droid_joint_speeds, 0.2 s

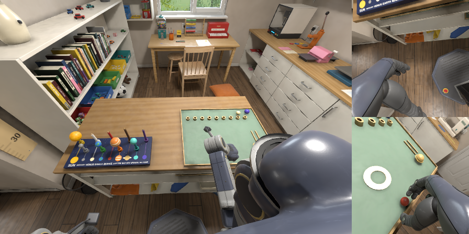R joints 14 -13 8 113 -34 -90 74, 269 -404 65, 0 0 -100, -13 -99 0, 40, tips 15 19 124, 23 74 125, 6 75 125, -10 40 66, -21 39 60. L joints 10 -25 0 140 0 -110 0, 187 214 136, -52 -9 -85, -84 -14 53, 96, tips 15 12 123, 21 -106 124, 4 -106 125, -13 -107 122, -28 -104 102. Torso joints 649. Base. Head -26 48. Camera 101 -35 728, 60 -30 -74, -45 -90 0

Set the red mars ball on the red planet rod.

[0.15, 0.13, 0.14, -0.20, 0.00, -0.05, 0.18, 0.58, 0.000, 0.000, 0.000, 0.000, 0.000, 0.000, 0.000, 0.000, 0.000, 0.000, 0.000, 0.000, 0.000, 0.000, 0.000, 0.00, 0.00, 0.00, 0.00, 0.00, 0.00, 0.00, 0.00, 0.000, 0.000, 0.000, 0.000, 0.000, 0.000, 0.000, 0.000, 0.000, 0.000, 0.000, 0.000, 0.000, 0.000, 0.000, 0.000, 0.000, 0.000, 0.00, 0.00, 0.00]
